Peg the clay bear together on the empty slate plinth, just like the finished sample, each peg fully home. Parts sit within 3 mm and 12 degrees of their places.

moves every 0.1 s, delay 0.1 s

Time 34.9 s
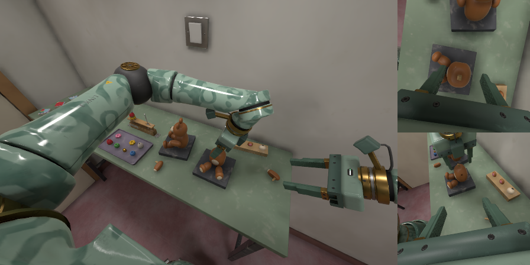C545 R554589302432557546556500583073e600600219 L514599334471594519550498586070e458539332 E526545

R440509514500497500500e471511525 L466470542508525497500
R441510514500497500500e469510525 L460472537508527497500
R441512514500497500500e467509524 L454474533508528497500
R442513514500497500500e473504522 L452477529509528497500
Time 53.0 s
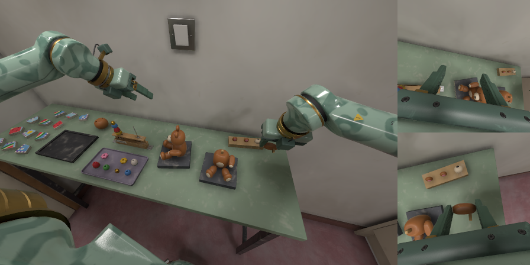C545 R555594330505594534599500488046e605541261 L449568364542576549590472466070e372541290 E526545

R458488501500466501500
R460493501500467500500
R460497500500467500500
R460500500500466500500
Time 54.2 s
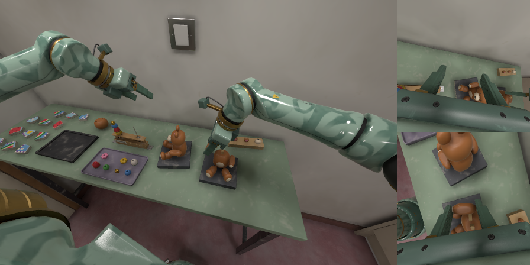C545 R504600330466594507523501597046e577545277 L449568364542576549590472466070e372541290 E526545

R500520497501492500500
R503511497500496500500
hold
hold
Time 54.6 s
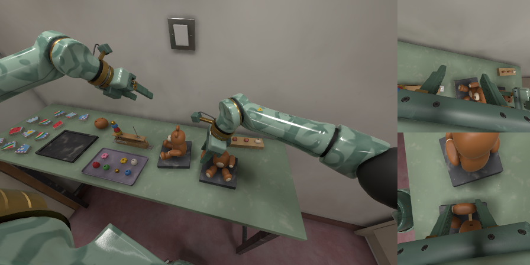C545 R501609329465594503508500600046e573550278 L449568364542576549590472466070e372541290 E526545

hold
R502499500
R504499499500500499500
R506500499
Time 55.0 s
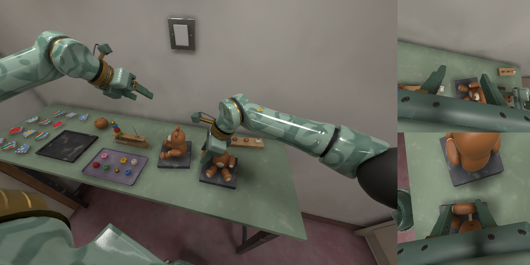C545 R501609329465594502508501600046e573550278 L449568364542576549590472466070e372541290 E526545

R506500499
R506500498
R506499498
R506499498
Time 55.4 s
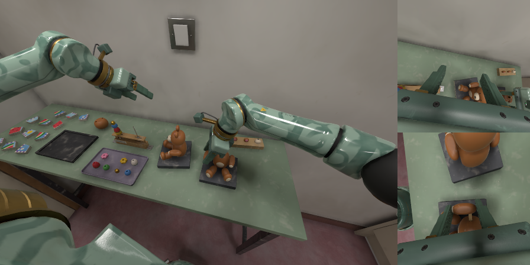C545 R504609328466594502508501600046e575550277 L449568364542576549590472466070e372541290 E526545

R505499498
R505499498
R506499499
R505500499
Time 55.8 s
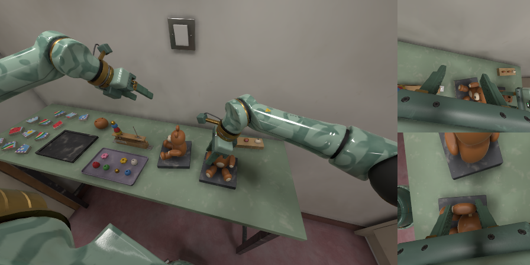C545 R506609328466594502508501600046e577550277 L449568364542576549590472466070e372541290 E526545

hold
hold
R500499499499500499500
hold
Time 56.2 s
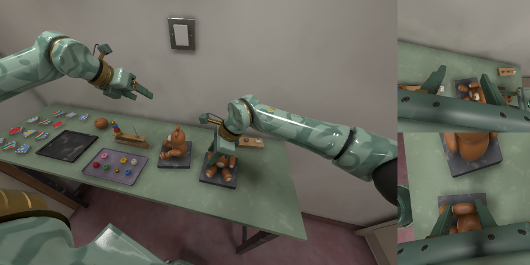C545 R507609328466594502508501600046e578550276 L449568364542576549590472466070e372541290 E526545

hold
R500499500501500500517
hold
hold
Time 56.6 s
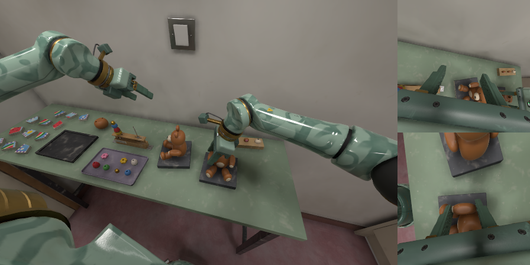C545 R507609328466594502508501600046e578549276 L449568364542576549590472466070e372541290 E526545

R500500499
R501493499 L491505502499500501509
R503480499 L476514506498500504500
R509471496500501502500 L461523511497500506500
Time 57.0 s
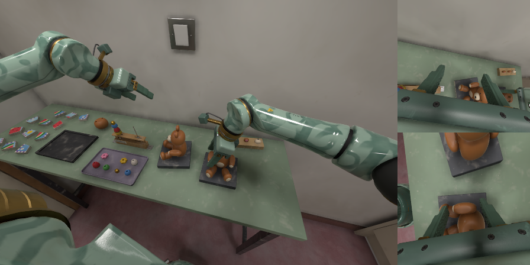C545 R507608327466594502508501600063e578549276 L448569364542577549590473466079e372541289 E526545

R518469491500503504500 L451528513497500507500
R530472486501506507500 L448530514496500508500
R539476481502509511500 L447531515496500508500
R545481477502512513500e557515458 L447531515496500508500
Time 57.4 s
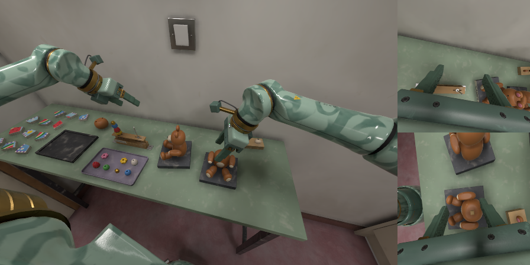C545 R515596324461592505512500599063e589544272 L429580370535583544592479467079e370542285 E526545

R548486476503513514500 L446531515496500508500
R548490475504513514500 L446531514496500508500
R549491475504513515500 L446531514496500509500
R550493476505513515500 L446530515497500509500
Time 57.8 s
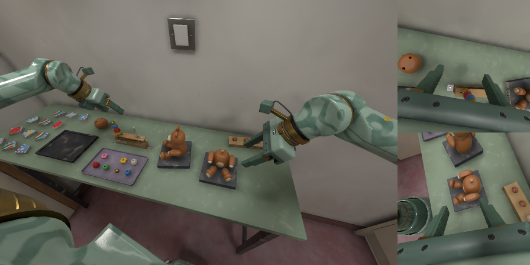C545 R534589315446582518530499595063e612551251 L406594376526589539594487467079e370542285 E526545

R550495476506513514500 L447530515497500508500
R549497476506513513500 L451528514497500508500
R548499478506512511500 L458524512497500507500
R541502481506510509500 L472516508498499505500
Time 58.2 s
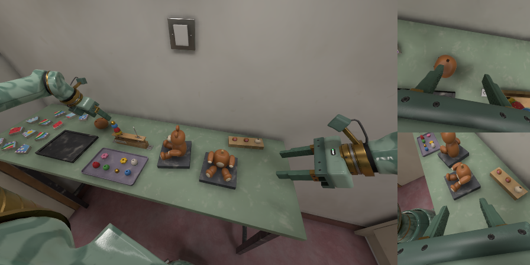C545 R555587305436568536549500587063e626557222 L384607383516593534594496467079e373542292 E526545

R532503485505507507500 L487507504
R520502491503504505500
R509501496
hold
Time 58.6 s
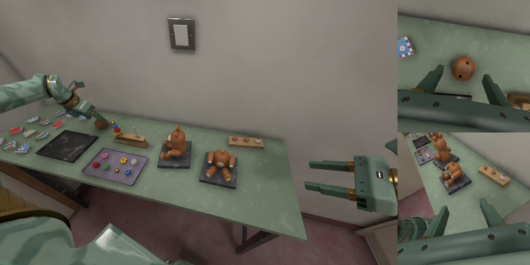C545 R569588299434558548558500581063e628557204 L376611385512594532595500467079e375543296 E526545

hold
hold
L501507503500501500500
L502515506
